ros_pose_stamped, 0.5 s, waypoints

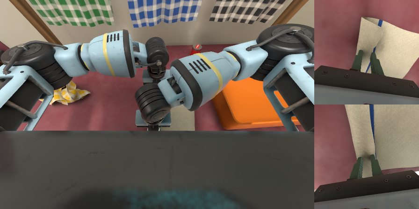R 297 13 846, -1 1 -100, 1 -100 -1, 22. L 474 2 846, 0 0 -100, 0 -100 0, 22. Base. Head 0 63. Camera 181 1 1276, 45 0 -89, 0 -100 0
right_pose: {position: {x: 0.2967, y: 0.0134, z: 0.8456}, orientation: {x: -1.000, y: -0.007, z: 0.005, w: 0.003}}
right_gripper: {position: 0.0218}
left_pose: {position: {x: 0.4736, y: 0.0017, z: 0.8465}, orientation: {x: 1.000, y: -0.001, z: -0.002, w: 0.002}}
left_gripper: {position: 0.0218}
base: {forward: 0.0000, left: 0.0000, turn_left: 0.000}
head: {pan: 0.001, tilt: 1.101}

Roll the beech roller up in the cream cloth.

right_pose: {position: {x: 0.2973, y: -0.0126, z: 0.8424}, orientation: {x: -1.000, y: -0.007, z: 0.006, w: 0.001}}
right_gripper: {position: 0.0216}
left_pose: {position: {x: 0.4745, y: -0.0233, z: 0.8435}, orientation: {x: 1.000, y: 0.000, z: -0.001, w: 0.003}}
left_gripper: {position: 0.0216}
